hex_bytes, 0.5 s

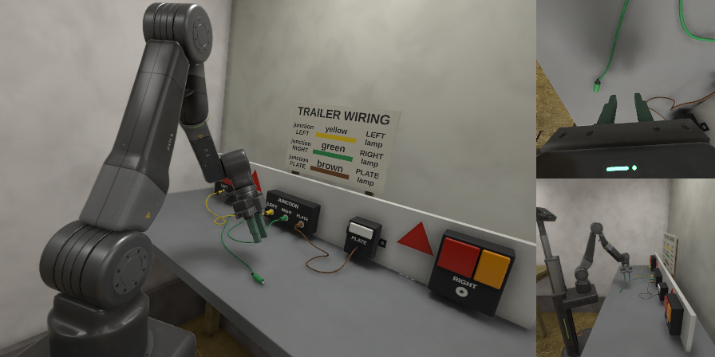R 21 346 735, 42 88 -19, 42 0 91, 31. Base. Camera 436, 3 23 97, 99 -12 0

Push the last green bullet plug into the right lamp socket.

7C95409389FE7C1BC3B71800800800
